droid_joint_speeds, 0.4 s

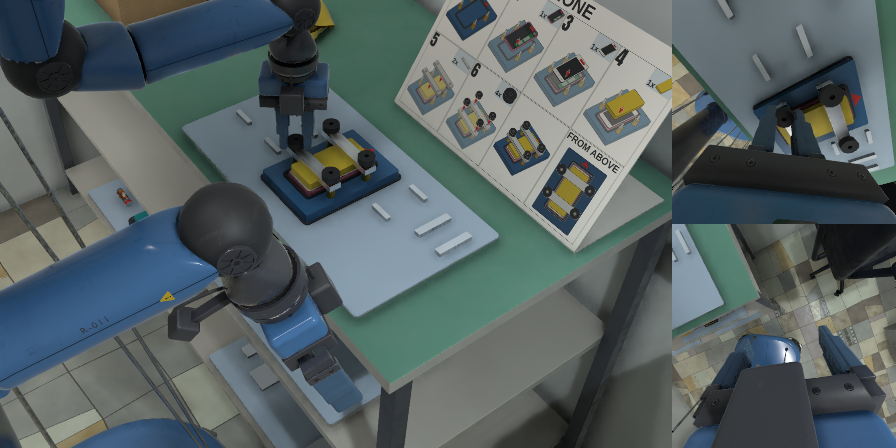R joints -13 -21 132 0 -88 -3, 369 -149 1025, 36 9 -93, 28 -96 2, 94. L joints 23 -7 99 0 -92 -122, 369 338 896, 0 0 -100, 99 -16 0, 24. Torso joints 845. Base. Camera 324 -647 1723, 8 69 -72, 100 -10 1

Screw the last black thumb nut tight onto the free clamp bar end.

[0.00, 0.00, 0.00, 0.00, 0.00, 0.00, 0.00, 0.00, 0.00, 0.00, 0.00, 0.00, -0.51, 0.63, 0.000, 0.000, 0.000, 0.000]
